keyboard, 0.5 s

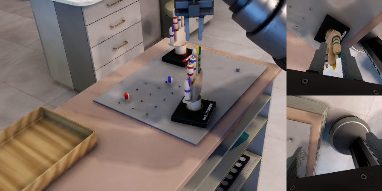R 551 447 1173, 0 100 0, 98 0 -21, 110. L 119 440 963, 0 100 0, 99 0 -13, 27. Camera 708, -5 56 83, 100 8 0

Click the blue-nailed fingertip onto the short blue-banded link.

L> a32 f73 w67 q19
